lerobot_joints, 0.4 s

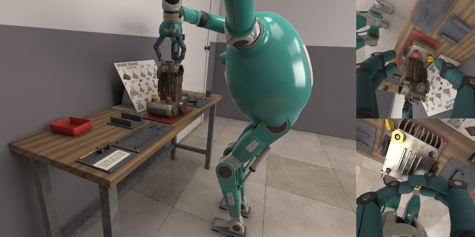R joints 125 29 -77 92 104 -89 152, 417 85 976, 0 0 -100, 46 -89 0, 0, tips 0 -10 131, 12 -2 127, -12 13 132. L joints 93 125 -61 136 123 -72 -121, 326 326 1003, 11 -24 -97, 91 42 0, 63, tips 0 41 145, 12 -39 147, -12 -39 147. Torso joints 418. Base. Camera -89 1158 1063, 38 -86 -33, -91 -42 4
{"right_j1.pos": 124.5, "right_j2.pos": 29.0, "right_j3.pos": -76.9, "right_j4.pos": 92.0, "right_j5.pos": 104.1, "right_j6.pos": -88.7, "right_j7.pos": 152.3, "right_grip.pos": 0, "right_thumb_x.pos": 0.0, "right_thumb_y.pos": -9.9, "right_thumb_z.pos": 130.6, "right_index_x.pos": 11.5, "right_index_y.pos": -2.4, "right_index_z.pos": 126.8, "right_middle_x.pos": -11.5, "right_middle_y.pos": 13.5, "right_middle_z.pos": 132.2, "left_j1.pos": 93.3, "left_j2.pos": 124.7, "left_j3.pos": -61.0, "left_j4.pos": 135.5, "left_j5.pos": 122.7, "left_j6.pos": -71.8, "left_j7.pos": -120.5, "left_grip.pos": 50, "left_thumb_x.pos": 0.0, "left_thumb_y.pos": 40.6, "left_thumb_z.pos": 145.5, "left_index_x.pos": 11.5, "left_index_y.pos": -39.4, "left_index_z.pos": 146.7, "left_middle_x.pos": -11.5, "left_middle_y.pos": -39.1, "left_middle_z.pos": 146.6, "t1.pos": 418.0, "forward.pos": 0.0, "left.pos": 0.0, "turn_left.pos": 0.0}

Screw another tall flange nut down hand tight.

{"right_j1.pos": 125.6, "right_j2.pos": 29.3, "right_j3.pos": -78.4, "right_j4.pos": 91.7, "right_j5.pos": 105.2, "right_j6.pos": -87.9, "right_j7.pos": 153.3, "right_grip.pos": 0, "right_thumb_x.pos": 0.0, "right_thumb_y.pos": 8.2, "right_thumb_z.pos": 117.6, "right_index_x.pos": 11.5, "right_index_y.pos": -8.4, "right_index_z.pos": 121.9, "right_middle_x.pos": -11.5, "right_middle_y.pos": -9.5, "right_middle_z.pos": 116.2, "left_j1.pos": 93.5, "left_j2.pos": 124.7, "left_j3.pos": -60.8, "left_j4.pos": 135.4, "left_j5.pos": 122.8, "left_j6.pos": -72.0, "left_j7.pos": -120.5, "left_grip.pos": 50, "left_thumb_x.pos": 0.0, "left_thumb_y.pos": 40.7, "left_thumb_z.pos": 145.5, "left_index_x.pos": 11.5, "left_index_y.pos": -40.0, "left_index_z.pos": 146.7, "left_middle_x.pos": -11.5, "left_middle_y.pos": -39.3, "left_middle_z.pos": 146.6, "t1.pos": 417.1, "forward.pos": 0.1, "left.pos": 0.0, "turn_left.pos": 0.0}
